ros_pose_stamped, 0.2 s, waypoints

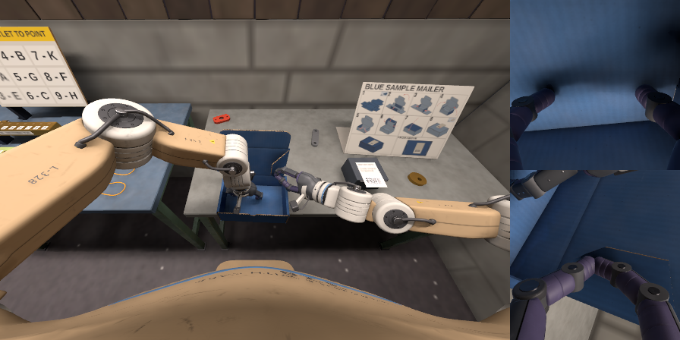R 403 -78 942, 63 63 -44, 31 31 90, 0, tips 0 -6 145, 0 4 146. L 389 34 819, 23 -4 -97, 15 99 -1, 73, tips 0 45 146, 0 -45 147. Base. Head 0 54. Camera 88 -2 1412, 58 0 -81, 0 -100 0
right_pose: {position: {x: 0.4025, y: -0.0784, z: 0.9418}, orientation: {x: 0.325, y: 0.785, z: 0.488, w: 0.202}}
right_gripper: {position: 0.0000}
right_thumb: {thumb_x: 0.0000, thumb_y: -0.0060, thumb_z: 0.1451}
right_index: {index_x: 0.0000, index_y: 0.0035, index_z: 0.1457}
left_pose: {position: {x: 0.3893, y: 0.0338, z: 0.8188}, orientation: {x: 0.074, y: 0.990, z: -0.012, w: 0.117}}
left_gripper: {position: 0.0729}
left_thumb: {thumb_x: 0.0000, thumb_y: 0.0449, thumb_z: 0.1463}
left_index: {index_x: 0.0000, index_y: -0.0446, index_z: 0.1465}
base: {forward: 0.0000, left: 0.0000, turn_left: 0.000}
head: {pan: -0.001, tilt: 0.948}

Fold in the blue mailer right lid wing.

right_pose: {position: {x: 0.4285, y: -0.0624, z: 0.9418}, orientation: {x: 0.368, y: 0.760, z: 0.483, w: 0.232}}
right_thumb: {thumb_x: 0.0000, thumb_y: 0.0150, thumb_z: 0.1321}
right_index: {index_x: 0.0000, index_y: -0.0265, index_z: 0.1251}
left_pose: {position: {x: 0.3874, y: 0.0343, z: 0.8085}, orientation: {x: 0.075, y: 0.991, z: -0.012, w: 0.114}}
left_gripper: {position: 0.0725}
left_thumb: {thumb_x: 0.0000, thumb_y: 0.0413, thumb_z: 0.1469}
left_index: {index_x: 0.0000, index_y: -0.0481, index_z: 0.1484}
base: {forward: 0.0000, left: 0.0002, turn_left: 0.001}
head: {pan: -0.013, tilt: 0.943}
